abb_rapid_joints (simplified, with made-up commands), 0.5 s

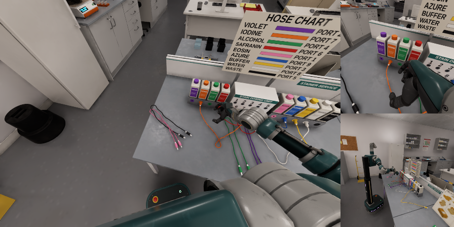R joints -43 62 21 121 40 -38 69, 415 -354 947, 23 41 -88, 86 -51 -1, 40, tips 15 9 117, 15 85 117, 6 43 74, -10 40 66, -21 39 60. Torso joints 804. Base. Head -15 56. Camera 119 -25 1514, 54 -14 -83, -26 -97 0
MoveAbsJ [-43.0,62.1,20.9,120.6,40.2,-37.6,68.7], v10, fine, tool0;
g_MoveTo 39.9;
Set_thumb [15.1,9.2,116.6];
Set_index [15.1,84.8,117.1];
Set_middle [5.9,43.5,74.3];
Set_ring [-9.6,39.9,66.4];
Set_little [-20.9,38.8,60.0];
Set_torso [804.3];
Set_base [0.0,0.0,0.0];
Set_head [-15.0,56.1];

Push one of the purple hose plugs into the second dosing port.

MoveAbsJ [-54.9,62.8,37.5,109.7,96.3,-38.4,-0.5], v150, fine, tool0;
g_MoveTo 40.2;
Set_thumb [15.3,8.3,116.5];
Set_middle [5.7,43.7,74.1];
Set_ring [-9.7,40.2,65.8];
Set_little [-20.6,38.7,60.0];
Set_base [0.0,-0.1,0.0];
